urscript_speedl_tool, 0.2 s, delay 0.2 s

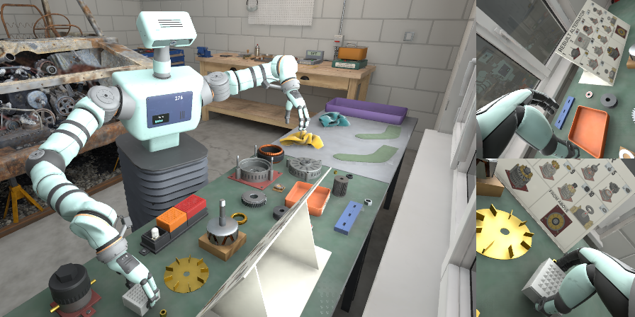R -213 573 467, 0 100 0, 86 0 -52, 52, tips 13 7 105, 17 71 105, 4 72 105. L 198 328 959, 0 100 0, -52 0 85, 63, tips 13 -1 105, 20 -77 106, 6 -77 106. Base. Camera 606, 1 43 90, 100 -1 0

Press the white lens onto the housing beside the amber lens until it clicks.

speedl(in_tool([0.099, -0.076, -0.150, 0.00, 0.00, 0.07]), a=5) # right
rq_move(136) # right
set_thumb([0.000, 0.000, 0.000]) # right
set_index([0.000, 0.000, 0.000]) # right
set_middle([0.000, 0.000, 0.000]) # right
speedl(in_tool([0.000, 0.000, 0.000, 0.00, 0.00, 0.00]), a=5) # left
rq_move(56) # left
set_thumb([0.000, 0.000, 0.000]) # left
set_index([0.000, 0.000, 0.000]) # left
set_middle([0.000, 0.000, 0.000]) # left
set_base([0.000, 0.000, 0.00])
